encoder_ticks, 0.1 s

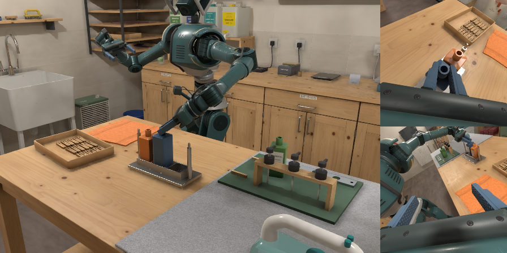R joints 52 32 -31 101 -57 87 -36, 393 -53 316, -36 88 -32, 93 31 -22, 110. L joints 101 97 -117 62 -28 61 -87, 402 647 155, 71 -38 -60, -48 -88 0, 22. Torso joints 477. Base. Camera 709 1738 565, -33 -88 -33, -94 35 -1
2636,2411,1700,3197,1395,3041,1635,110,3201,3155,721,2750,1727,2743,1063,22,477,0,0,2048

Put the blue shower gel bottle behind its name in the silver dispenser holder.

2636,2411,1700,3197,1395,3041,1635,110,3197,3154,713,2751,1737,2736,1054,12,477,0,0,2048
